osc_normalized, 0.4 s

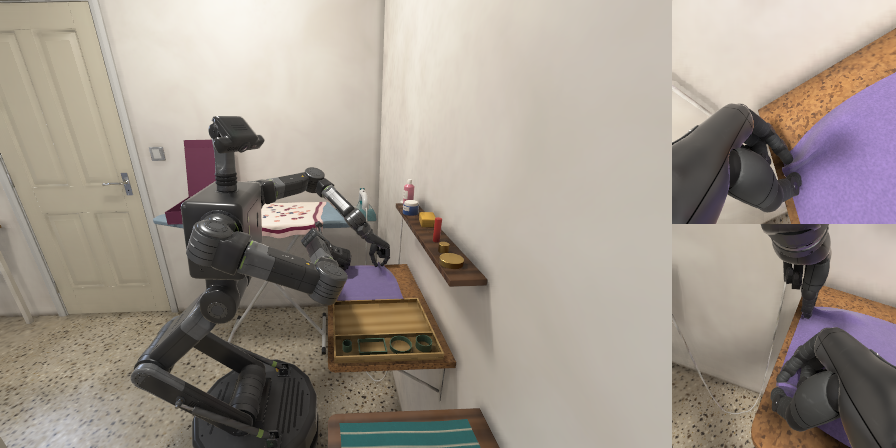R 388 191 13, 3 44 -90, 100 -2 2, 0, tips 16 39 120, 17 58 122, 6 43 69, -10 40 61, -21 39 55. L 554 187 15, 0 -18 -98, -100 2 0, 5, tips 16 -28 123, 18 -53 121, 6 -43 69, -10 -40 61, -21 -40 55. Base. Camera 343 -934 643, 2 93 -36, 100 -3 -2

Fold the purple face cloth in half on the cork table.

[0.016, -0.004, -0.003, 0.000, 0.000, 0.000, 1.00, 0.005, 0.027, -0.008, 0.006, -0.033, -0.010, 0.001, 0.000, -0.026, 0.001, 0.005, -0.016, -0.007, 0.007, -0.016, -0.019, -0.001, 0.004, 0.000, 0.000, 0.000, 1.00, 0.003, -0.029, -0.002, 0.005, 0.025, -0.007, 0.001, 0.000, -0.024, 0.002, -0.009, -0.030, -0.005, 0.002, -0.013, 0.000, 0.000, 0.000]
